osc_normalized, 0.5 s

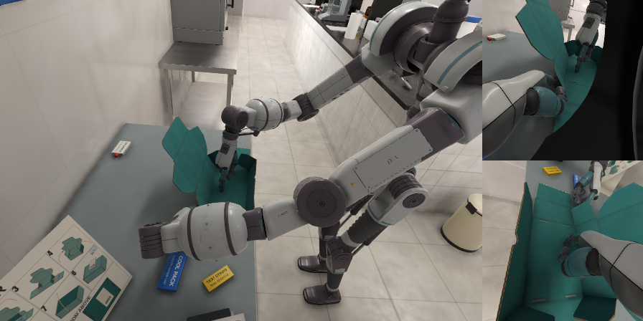R 602 -49 816, -17 -24 -96, 51 81 -29, 0, tips 44 96 117, 41 148 143, 8 50 80. L 680 236 787, -61 -18 -77, -33 94 4, 0, tips 44 -96 117, 39 -137 149, 8 -50 80. Base. Camera 605 801 1575, -4 -78 -63, -100 -1 8

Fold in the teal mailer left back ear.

[0.000, 0.000, 0.000, 0.000, 0.000, 0.000, 1.00, 0.000, 0.000, 0.000, -0.005, -0.046, 0.025, 0.000, 0.000, 0.000, -0.162, -0.049, 0.085, 0.062, -0.287, -0.106, 1.00, 0.000, 0.000, 0.000, 0.000, 0.000, 0.000, 0.000, 0.000, 0.000, 0.001, -0.001, 0.000]
